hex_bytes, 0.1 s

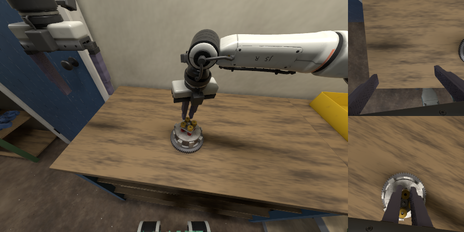R 54 333 327, -4 98 20, 98 0 18, 18. L -269 204 312, 0 100 0, 100 0 0, 128. Base. Head 0 46. Camera 456, 0 72 70, 100 0 0

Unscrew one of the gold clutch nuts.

8007E980088D7FE536FFF800800800800800800000800800800800800
